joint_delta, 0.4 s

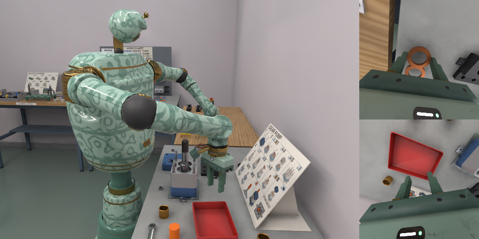R joints 88 25 -107 86 -118 84 -19, 482 -121 153, 0 0 -100, -84 54 0, 42. L joints 45 84 -86 97 92 -57 54, 290 513 38, 0 1 -100, 35 -94 -1, 59. Torso joints 467. Base. Camera 657 -895 621, -36 89 -28, 93 37 0

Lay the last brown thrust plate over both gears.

L543539548676503357558490
